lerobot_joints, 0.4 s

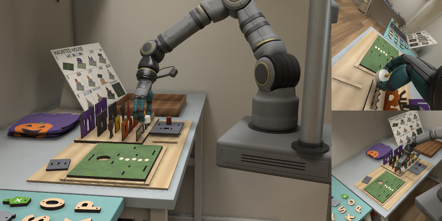R joints 40 35 48 105 15 53 -98, 438 95 96, -4 -1 -100, -2 100 -1, 33, tips 13 15 104, 18 61 105, 3 61 105. Torso joints 520. Base. Camera -160 1185 415, 42 -88 -23, -90 -43 -1
{"j1.pos": 40.5, "j2.pos": 34.9, "j3.pos": 47.6, "j4.pos": 105.1, "j5.pos": 14.6, "j6.pos": 52.7, "j7.pos": -97.9, "grip.pos": 40, "thumb_x.pos": 12.9, "thumb_y.pos": 15.5, "thumb_z.pos": 104.5, "index_x.pos": 17.9, "index_y.pos": 60.7, "index_z.pos": 105.0, "middle_x.pos": 3.3, "middle_y.pos": 60.7, "middle_z.pos": 105.3, "t1.pos": 520.5, "forward.pos": 0.0, "left.pos": 0.0, "turn_left.pos": 0.0}

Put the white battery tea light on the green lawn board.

{"j1.pos": 19.9, "j2.pos": 44.3, "j3.pos": 43.0, "j4.pos": 92.3, "j5.pos": 10.7, "j6.pos": 52.0, "j7.pos": -81.6, "grip.pos": 22, "thumb_x.pos": 13.1, "thumb_y.pos": 23.1, "thumb_z.pos": 102.8, "index_x.pos": 17.7, "index_y.pos": 57.2, "index_z.pos": 104.4, "middle_x.pos": 3.4, "middle_y.pos": 57.2, "middle_z.pos": 104.3, "t1.pos": 520.5, "forward.pos": 0.2, "left.pos": 0.0, "turn_left.pos": 0.0}
